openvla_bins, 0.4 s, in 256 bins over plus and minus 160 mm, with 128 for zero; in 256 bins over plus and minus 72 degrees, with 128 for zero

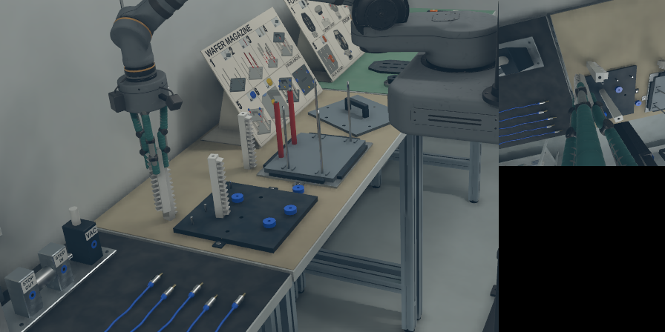R -199 -5 1589, 10 89 45, -4 -45 89, 23. Base. Camera 841, -10 -89 -45

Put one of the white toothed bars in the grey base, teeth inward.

124 58 97 128 120 124 0 128 128 128
